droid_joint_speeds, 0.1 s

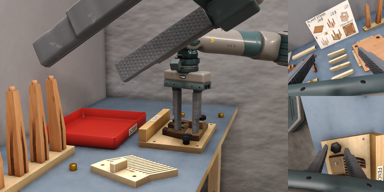R joints 94 34 -85 87 -87 97 -31, 669 -201 69, 0 0 -100, 100 -9 0, 48. L joints 8 87 50 137 -98 101 35, 436 508 350, 81 20 -55, 8 -97 -24, 128. Torso joints 567. Base. Camera 185 825 397, 51 -83 -20, -85 -52 0

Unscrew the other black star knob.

[0.10, 0.08, -0.02, -0.10, 0.07, 0.05, 1.72, 0.62, 0.00, 0.01, 0.00, 0.00, 0.00, -0.01, 0.00, 0.00, -0.002, 0.000, 0.000, 0.00]
